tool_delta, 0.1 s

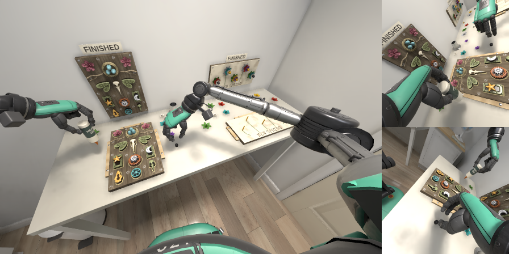R -55 411 338, -1 100 -1, -96 -1 -28, 19, tips 15 30 125, 24 64 125, 6 64 125, -10 40 66, -22 39 59. L -379 335 318, 5 99 10, -48 11 -87, 28, tips 15 -25 124, 24 -68 126, 6 -68 125, -10 -43 55, -22 -42 51. Base. Head -12 42. Camera 497, 1 72 69, 100 -1 0

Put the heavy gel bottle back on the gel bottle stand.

R501502499500500500500t500500499r500500500l500500500 L500502499500500500485t501491498i499504499m500504499r500500500l501501501 B502477457 E500499
